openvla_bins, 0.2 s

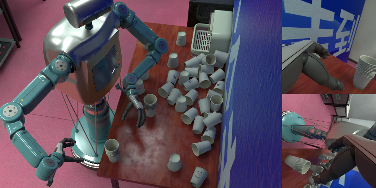R -284 254 1523, 70 11 71, -51 -62 60, 84, tips 15 -3 125, 21 96 126, 4 97 126. L -52 142 1778, -34 94 1, -80 -30 53, 84, tips 15 3 124, 21 -96 125, 4 -96 126. Base. Camera 1614, -3 -62 -78

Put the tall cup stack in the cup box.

128 128 128 128 128 128 224 128 128 128 128 128 128 128 128 128 109 159 123 131 101 136 223 128 128 128 128 128 128 128 128 128 128 128 128
